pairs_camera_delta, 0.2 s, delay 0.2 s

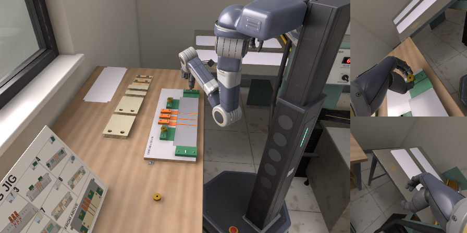R 451 -383 1494, 0 80 59, -33 -56 76, 37, tips 15 21 125, 24 73 126, 6 72 125, -10 41 66, -21 39 59. L 84 -161 1380, 0 81 59, -9 59 -80, 16, tips 14 -31 124, 24 -63 125, 6 -61 125, -10 -43 56, -22 -42 51. Base. Camera 1578, 1 -80 -60

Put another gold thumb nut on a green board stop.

R: position x=+0 y=+0 z=+0 rotation rx=+0.1 ry=+0.0 rz=+0.0 grip=+1 thumb thumb_x=+0 thumb_y=+0 thumb_z=+0 index index_x=+0 index_y=-1 index_z=+0 middle middle_x=+0 middle_y=+0 middle_z=+0 ring ring_x=+0 ring_y=+0 ring_z=+0 little little_x=+0 little_y=+0 little_z=+0 | L: position x=+0 y=+9 z=+7 rotation rx=+0.1 ry=+0.0 rz=+0.0 grip=-15 thumb thumb_x=+3 thumb_y=-22 thumb_z=-8 index index_x=-2 index_y=+12 index_z=-5 middle middle_x=+0 middle_y=+9 middle_z=-4 ring ring_x=+0 ring_y=+1 ring_z=+0 little little_x=+0 little_y=+0 little_z=+0
